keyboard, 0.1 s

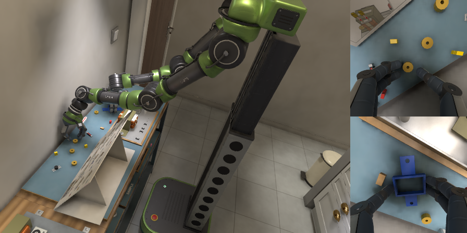R -177 983 1211, 0 100 0, 31 0 -95, 60, tips 0 -36 146, 12 40 147, -12 40 147. L -302 962 905, 8 99 -11, -81 0 -59, 28, tips 0 23 145, 12 -22 147, -12 -22 147. Base. Camera 1021, 13 62 77, 98 -21 0

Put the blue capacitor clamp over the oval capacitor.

R> x17 thumb 0 5 -1 index 0 -3 -1 middle 0 -3 -1
